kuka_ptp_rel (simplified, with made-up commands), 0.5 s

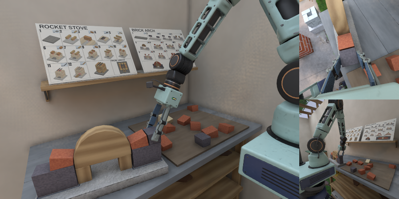R joints 20 25 41 130 25 19 -85, 400 223 932, 9 45 -89, 98 -20 0, 55. Torso joints 367. Base. Camera -68 524 1222, 81 -51 -27, -54 -84 -5

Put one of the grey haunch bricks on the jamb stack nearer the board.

PTP_REL {A1 -0.20, A2 0.21, A3 -0.16, A4 -0.10, A5 -0.10, A6 -0.06, A7 0.09}
GRIP(71.2)
